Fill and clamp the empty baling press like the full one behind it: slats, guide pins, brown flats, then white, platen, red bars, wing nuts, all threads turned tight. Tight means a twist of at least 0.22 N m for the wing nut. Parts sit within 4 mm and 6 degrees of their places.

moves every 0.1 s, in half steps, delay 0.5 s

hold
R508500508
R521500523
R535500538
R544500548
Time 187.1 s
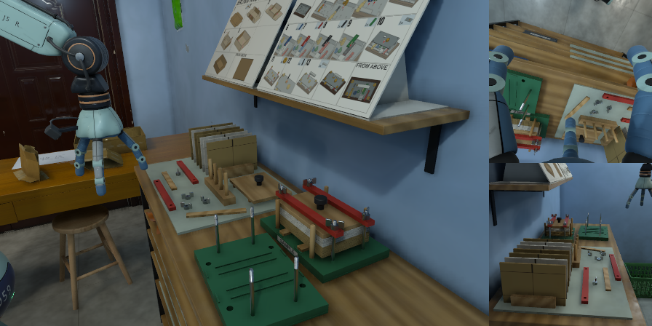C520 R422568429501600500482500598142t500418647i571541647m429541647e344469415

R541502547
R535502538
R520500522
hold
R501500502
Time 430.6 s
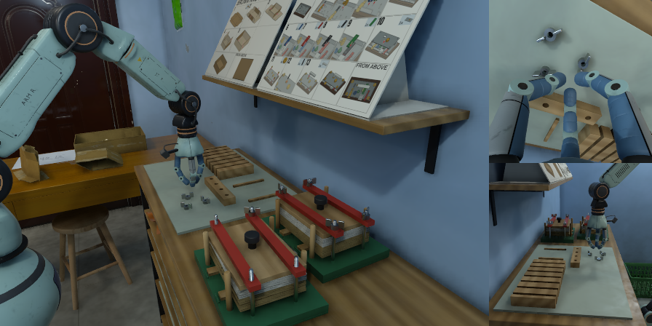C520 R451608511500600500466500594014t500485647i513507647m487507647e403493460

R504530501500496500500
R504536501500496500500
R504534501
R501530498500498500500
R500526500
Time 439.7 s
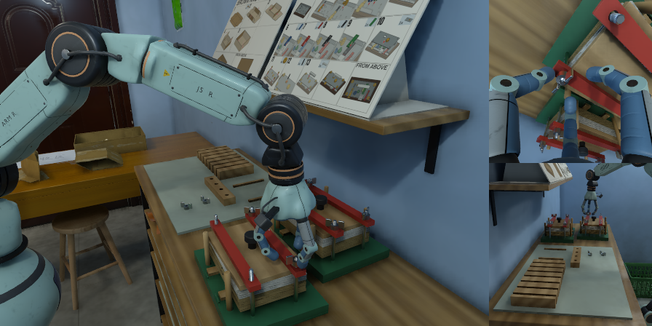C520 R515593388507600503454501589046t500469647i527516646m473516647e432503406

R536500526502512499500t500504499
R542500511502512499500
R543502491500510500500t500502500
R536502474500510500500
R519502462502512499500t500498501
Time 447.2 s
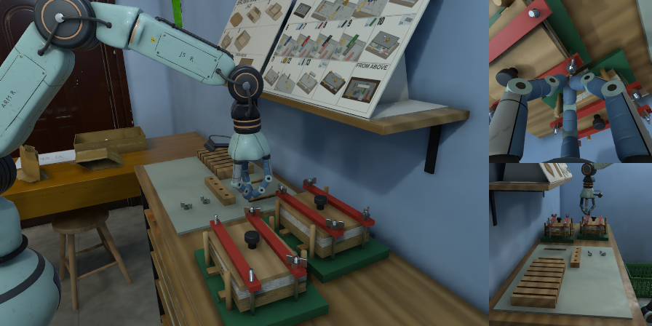C520 R497586442503600501563498578011t500485646i511506645m489506646e417490429

R453536587501490502500
R453538587501492502500
R453538587501492502500
R453538587500492500500
R453538587502492499500
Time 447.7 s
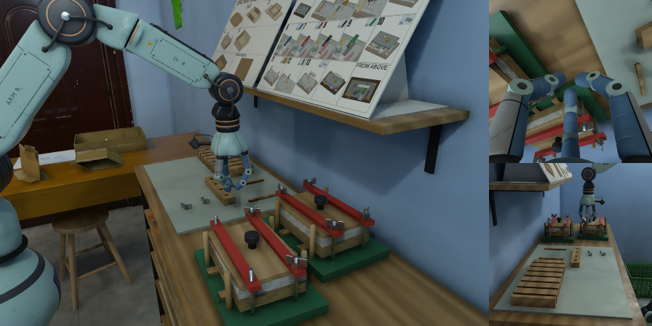C520 R486592465501600500556500583015t500484647i513508646m487508646e413489439

R456538582502492501500
R462532568501492502500
R474522548500494500500
R486510526
R496504507
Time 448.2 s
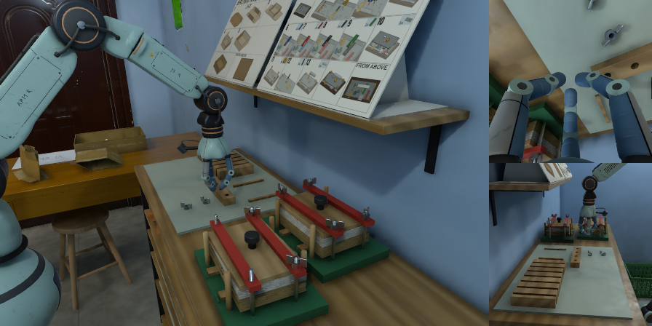C520 R473603489500600499550500587015t500484647i513508646m487508646e411493450

hold
hold
R501510498500510500500
R501524498500520500500
R501532498502524499500
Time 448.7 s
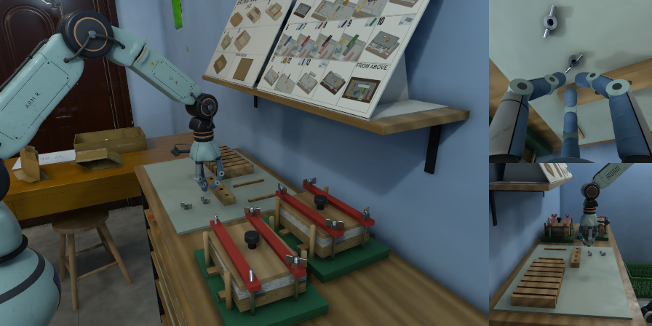C520 R467608501500600500546500589015t500484647i513508646m487508646e411496457

R501534498502524499500
R499534498500516500500
R500530500500506500500
R500518500
hold
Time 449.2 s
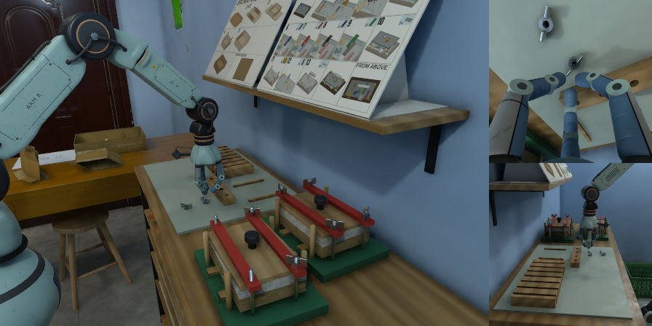C520 R467614500500600500558500581015t500484647i513508646m487508646e412498457

Ri501500501
Rt500505500i498498501m504498500
hold
Rt500505500i497498501m504497500
Rt500500499i496498500m504497500
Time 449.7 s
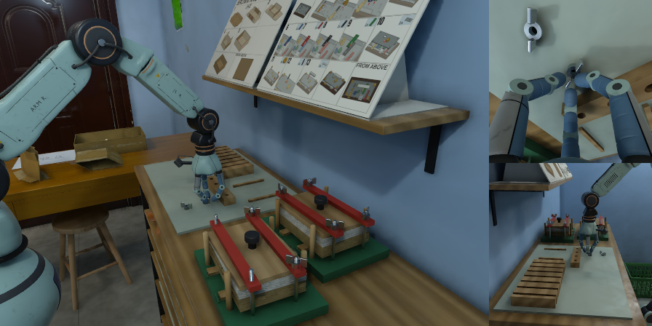C520 R467618500500600501562499578015t500484647i513508646m487508646e414500459

Rt500500499i496497500m504497500
Ri495497500m500500499
Ri496498500m499500499
Rt500502499i499499499m504497498
Rt500508496i493496495m510494495
Rt500512494i488492491m516491491
